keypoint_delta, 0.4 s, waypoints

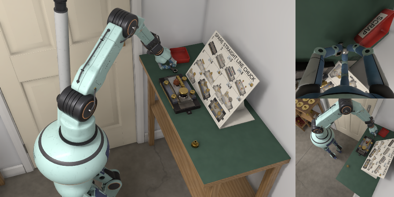R 124 1183 1490, 47 83 28, 73 -55 40, 15, tips 0 -16 146, 13 8 146, -13 8 146. Base. Camera 1215, 0 70 72, 100 1 0

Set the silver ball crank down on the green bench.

R495480493477516489520484514t500484500i515508500m485509500 B500500500
